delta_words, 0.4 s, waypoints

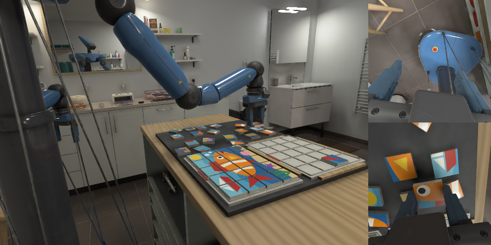R 302 244 885, 4 100 -2, 94 -3 34, 47. L -573 291 931, 0 100 0, 97 0 -25, 94. Base. Camera 1172, -1 25 97, 100 6 0

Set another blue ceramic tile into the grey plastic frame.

R right 12 near 101 tipaway 2 cw 46 tipright 2 close 11 L right 0 B500500500
